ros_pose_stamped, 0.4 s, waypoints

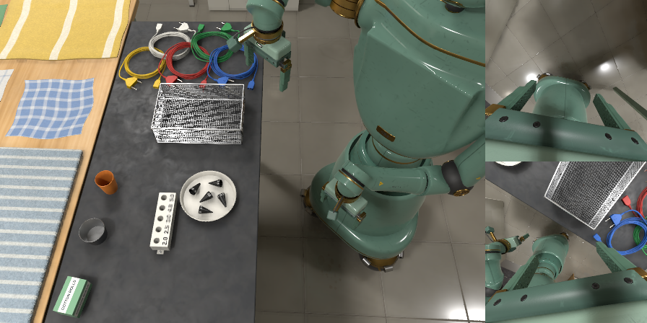R 358 -271 1033, 0 0 -100, 0 -100 0, 110. L 346 36 676, -1 0 -100, 0 -100 0, 110. Camera 857 235 1774, -33 -41 -85, -74 67 -4
right_pose: {position: {x: 0.3579, y: -0.2706, z: 1.0334}, orientation: {x: 1.000, y: 0.000, z: 0.000, w: 0.001}}
right_gripper: {position: 0.1100}
left_pose: {position: {x: 0.3460, y: 0.0361, z: 0.6761}, orientation: {x: -1.000, y: 0.000, z: 0.004, w: 0.000}}
left_gripper: {position: 0.1100}

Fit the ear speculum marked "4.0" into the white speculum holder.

right_pose: {position: {x: 0.3562, y: -0.2706, z: 1.0258}, orientation: {x: 1.000, y: 0.000, z: 0.000, w: 0.000}}
left_pose: {position: {x: 0.3466, y: 0.0356, z: 0.6692}, orientation: {x: -1.000, y: 0.000, z: 0.000, w: 0.002}}
